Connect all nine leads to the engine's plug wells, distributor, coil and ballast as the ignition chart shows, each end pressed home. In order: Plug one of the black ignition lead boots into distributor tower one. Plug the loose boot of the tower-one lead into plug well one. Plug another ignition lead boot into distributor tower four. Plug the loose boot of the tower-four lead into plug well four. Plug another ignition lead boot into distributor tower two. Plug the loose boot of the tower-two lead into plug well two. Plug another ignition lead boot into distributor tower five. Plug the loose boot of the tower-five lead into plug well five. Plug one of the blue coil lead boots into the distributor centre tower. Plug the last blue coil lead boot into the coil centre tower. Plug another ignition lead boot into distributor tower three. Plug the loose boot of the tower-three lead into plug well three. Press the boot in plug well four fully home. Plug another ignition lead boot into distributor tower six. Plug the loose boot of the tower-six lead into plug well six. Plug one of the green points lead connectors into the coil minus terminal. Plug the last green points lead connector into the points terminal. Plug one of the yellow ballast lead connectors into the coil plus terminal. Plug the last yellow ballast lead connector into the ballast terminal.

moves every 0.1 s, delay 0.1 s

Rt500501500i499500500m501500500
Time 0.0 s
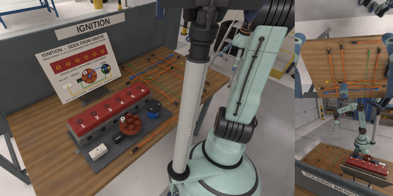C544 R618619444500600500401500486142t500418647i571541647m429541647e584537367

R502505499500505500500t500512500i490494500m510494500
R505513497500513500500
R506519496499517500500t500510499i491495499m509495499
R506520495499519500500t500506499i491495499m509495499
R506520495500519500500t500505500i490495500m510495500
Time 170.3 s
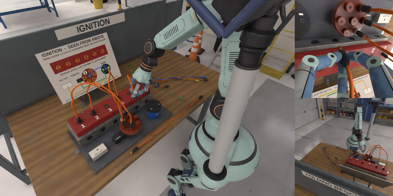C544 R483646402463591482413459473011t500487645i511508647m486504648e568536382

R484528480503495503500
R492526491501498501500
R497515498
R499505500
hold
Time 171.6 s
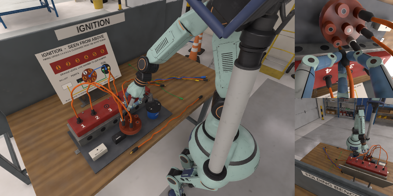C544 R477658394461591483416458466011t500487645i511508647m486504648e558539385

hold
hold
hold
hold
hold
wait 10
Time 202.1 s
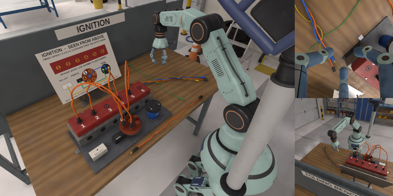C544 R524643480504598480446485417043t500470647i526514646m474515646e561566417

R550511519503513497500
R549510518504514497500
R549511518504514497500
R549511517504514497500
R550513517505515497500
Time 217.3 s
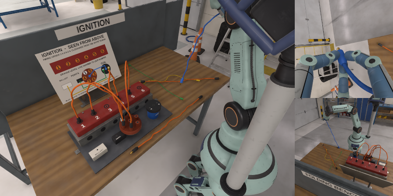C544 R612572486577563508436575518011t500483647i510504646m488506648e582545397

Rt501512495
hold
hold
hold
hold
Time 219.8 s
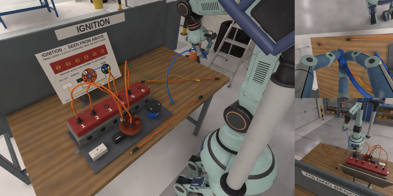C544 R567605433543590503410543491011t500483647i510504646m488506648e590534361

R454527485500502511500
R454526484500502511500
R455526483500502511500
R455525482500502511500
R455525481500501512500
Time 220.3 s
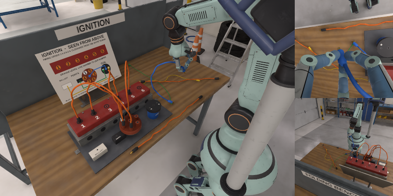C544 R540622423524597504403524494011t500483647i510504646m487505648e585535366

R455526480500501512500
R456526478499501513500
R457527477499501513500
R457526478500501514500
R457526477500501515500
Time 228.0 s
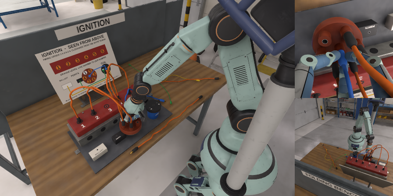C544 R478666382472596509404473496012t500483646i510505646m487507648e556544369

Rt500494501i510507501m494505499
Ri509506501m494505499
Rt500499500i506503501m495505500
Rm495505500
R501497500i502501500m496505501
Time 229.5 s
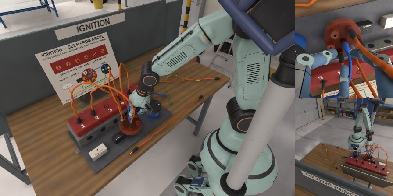C544 R485653381472596509404472495030t500477647i519511647m479513647e570539367

Ri500499500
hold
hold
hold
hold
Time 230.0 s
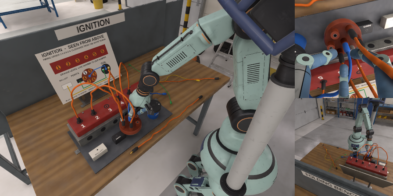C544 R485653381472596509404472495028t500477647i519511647m481511647e570539367

R508494510t500497500i503501500m497502500
R516488522500499499500t500493500i508504500m494504500
R522485533501498498500i509504499m494503500
R524488540502497497500i507503499
R524495544503494494500i502501500
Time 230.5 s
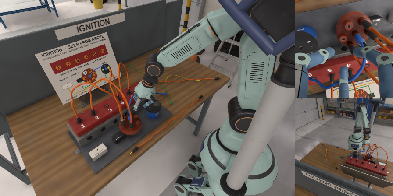C544 R493648392474596509404474493042t500471647i526514646m475514647e575537367

R523502545503492492500i499500501
R523507545503491490500
R523510545503491490500
R523512544502491491500i499500500
R523513544501490492500
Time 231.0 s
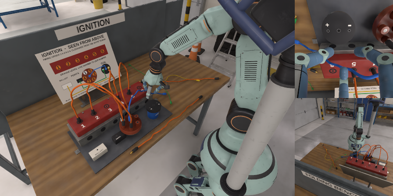C544 R506651416487599509403489477043t500471647i526515647m474515647e574538372

R523516544501489492500
R522519544500489493500
R520523542499488493500
R519527540499487493500
R517532537499487494500
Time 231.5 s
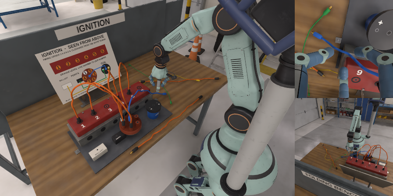C544 R518661439498600505410500456043t500471647i526515647m474515647e567543384

R515536533499487495500
R513539526499490496500
R511540518500493498500
R509535511500497499500
R506527506
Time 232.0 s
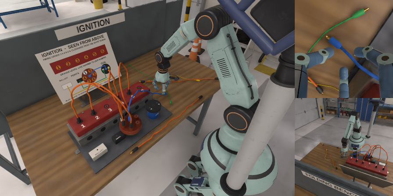C544 R526681453504600503420505440043t500471647i526515647m474515647e559555401

R503515502501500500500
hold
hold
R500500500
R500501501
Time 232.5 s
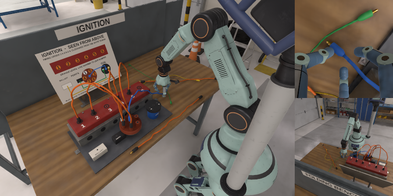C544 R527686454504600503420505440043t500471647i526515647m474515647e557559405

R503506502500499500500
R506512504499499500500
R506513504
R504510503
R503507502
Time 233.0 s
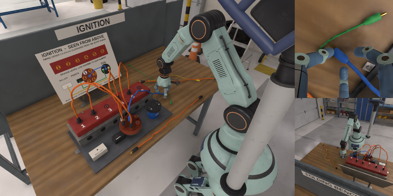C544 R529691456504600502420505440043t500471647i526515647m474515647e557562409

R502505501
R501503501
hold
hold
hold
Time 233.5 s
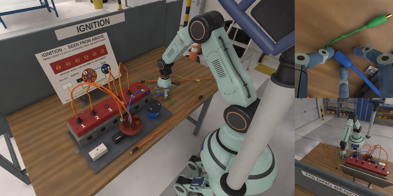C544 R530692457504600503420505440043t500471647i526515647m474515647e556562409

Rt500499500
Ri498499501m503499501
hold
Ri498499501
Ri497499501m502498501
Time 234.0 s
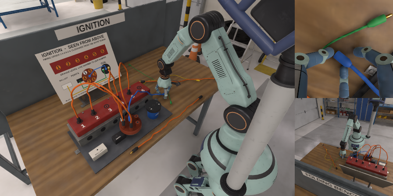C544 R530692456504600503420505440040t500471646i525514648m476514648e556562409

Ri497498500m502498500
Ri497498500m503498500
Ri496498499m504498500
Ri496498499
Ri496498499m504498499
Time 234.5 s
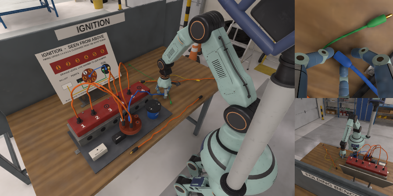C544 R530692456504600503420505440034t500471646i520512648m480511648e556562409

Ri497498500m504498499
Ri497498500m504498499
Ri496498499m504498499
Ri496498499
R500498499503499497500
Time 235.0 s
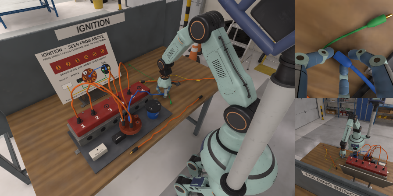C544 R530692456504600503420505440025t500471646i515509647m486508647e556562409

R499492498507499491500i499499500
R497487497510500487500
R496485498511500485500
R496486498512500484500
R497486498512500485500
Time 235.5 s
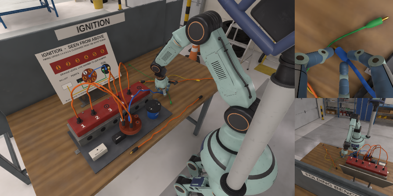C544 R529686456527594520425534443024t500470647i514508647m487508646e551561402

R497486498512500485500
R497487498512500485500
R497487499512500484500
R498487499511500484500
R498490498509500488500
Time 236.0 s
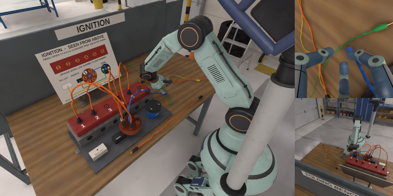C544 R529678456552576539440565453024t500470647i514508647m487508646e542564397

R499495499
hold
hold
hold
hold
R500504500495500506500t500501500i511507500m489506500
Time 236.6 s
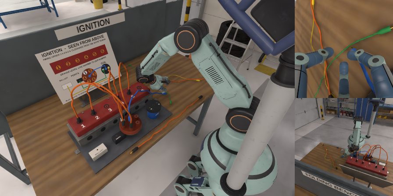C544 R529676456555572542443569456024t500470647i514508647m487508646e540565397

R500507500490500512500i512507500m488507500
R500507500489500515500
R500507500488500516500
R500507500488500516500t500499500
R500507500488500515500
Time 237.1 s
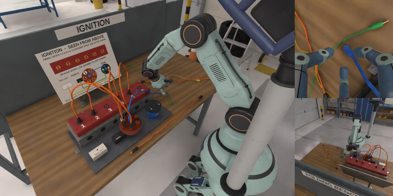C544 R528680455539587529431548447041t500471646i525514647m475514646e547561399

R500507500488500515500
R500508501489501515500
R500508501489501515500
R500507501489500515500
R500504501493500510500
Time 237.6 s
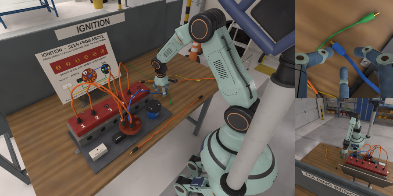C544 R527685454509599507421511440043t500470646i525515647m475515647e557559405

hold
hold
hold
hold
hold
hold
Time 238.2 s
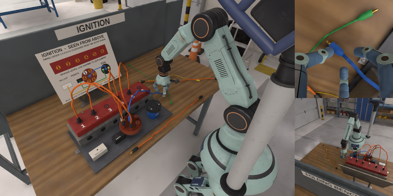C544 R527686454503600503420504440043t500470646i525515647m475515647e557559405

hold
R504507502499499501500
R508513505
R507514505
R505510503500500501500
R503508502
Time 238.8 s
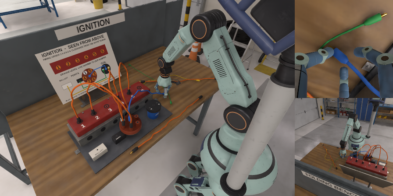C544 R529691456502600502421502439043t500470646i525515647m475515647e557561409

R502506501500500500500
R501503501
hold
hold
Ri498499501m502498501
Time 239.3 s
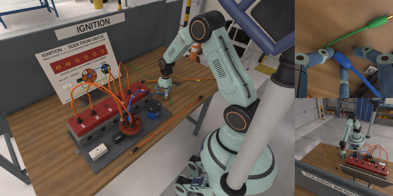C544 R530692457502600502421503439042t500471646i525515647m475515647e557562410

hold
Ri498498501m502499501
Ri498498501m503499501
Ri497498501
Ri496498500m503498501
Ri495498499m504498500
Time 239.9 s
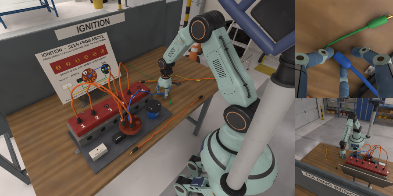C544 R530692457502600502421503439037t500471646i522512649m478513648e557562410

Ri495498499m504497499
Ri495497499m505497499
Ri496497499m505497499
Ri496498499m504498499
hold
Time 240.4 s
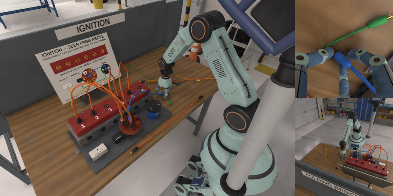C544 R530692457502600502421503439027t500471646i515509647m485509647e557562410

R500498500501500499500m502499499
R499485499504500494500
R498473498508499489500
R499479500511498487500
R501493503511498487500
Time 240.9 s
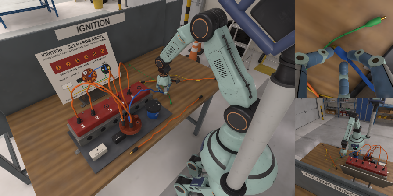C544 R530684457515598513423520439024t500470646i513508647m487508647e556558403

R501500505510497487500
R501500505510497488500
R502500504511497488500
R502500503511497488500
R502501504510497488500
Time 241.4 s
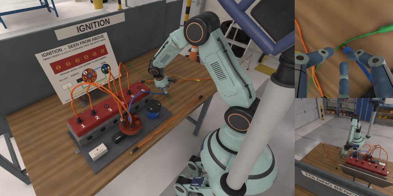C544 R532684459534589530433545441024t500470646i513508647m487508647e550561402

R502501504510497488500
hold
R500500500502499498500
hold
hold
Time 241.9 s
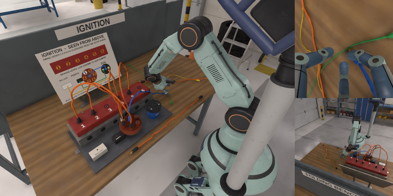C544 R532684461543580541442560445024t500470646i513508647m487508647e545564401

R499501499495500505500t500501500i511506500m488507500
R498501497491501509500t500501500i512507500
R498500497490501511500t500500501
R498500497489500512500t500499500
R497500496489500512500
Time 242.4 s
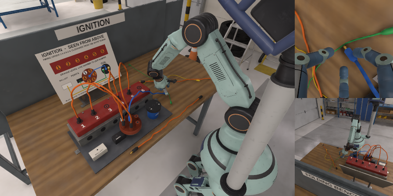C544 R531684459533589530435545439041t500471647i524514647m476514647e548562401

R498501496489501512500
R498501497489501512500
R498501497489500512500
R498502497489500512500
R498501497490500511500
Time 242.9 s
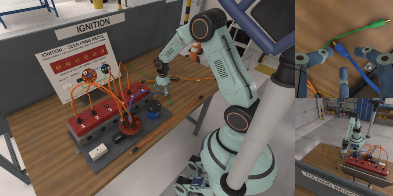C544 R529685457511599511427516433043t500470646i525515647m475515647e556558404

R499501499493500507500
R500500500
hold
hold
hold
hold
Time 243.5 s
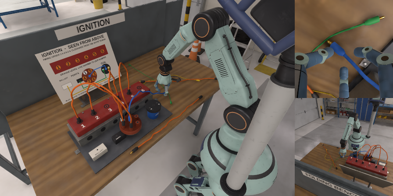C544 R529685456503600503426504432043t500470646i525515647m475515647e558558406

hold
R503508502500501500500
R505515503
R505514504
R504510503
R503508502
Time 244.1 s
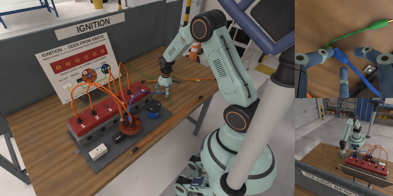C544 R530691457503600502426504433043t500470646i525515647m475515647e558561409

R502506502
hold
hold
Rt500500501
hold
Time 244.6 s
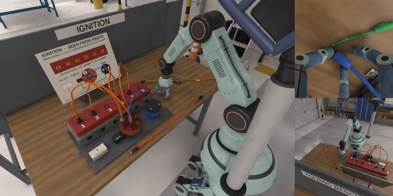C544 R531692458503600503426504433042t500471646i525515647m475515647e557562410

hold
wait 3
R500502500t500499500
hold
hold
hold
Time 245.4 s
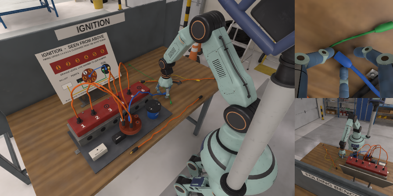C544 R531693458503600503426504433042t500471646i525515647m475515647e557562410

Ri498498501m502499501
hold
Ri498498501m502498501
Ri497499501m502498501
Ri497499500m503499500
Ri496498500m503499501
Ri496497500m503498500
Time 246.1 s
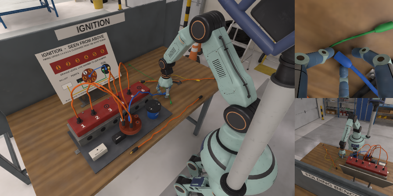C544 R531693458503600503426504433036t500471646i521512648m478513648e557562410

Ri496497499m504498499
Ri495497499m504497499
Ri495497498m504498499
Ri496498499m504498500
Rm504498499
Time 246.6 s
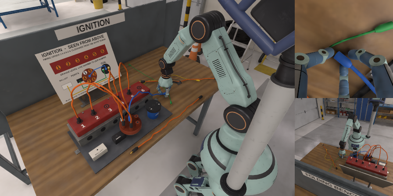C544 R531693458503600503426504433027t500471646i514508647m484509647e557562410

R499502499501501500500
R499501498505501495500
R498500497509500489500m502498499
R497500497512500486500
R496500498513500486500m501500500
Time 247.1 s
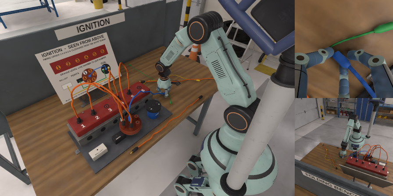C544 R531693458514598512427519435024t500470647i514508647m487507646e555562408

R497499498513500486500
R498499498512500486500m500501500
R498499499508500491500
hold
hold
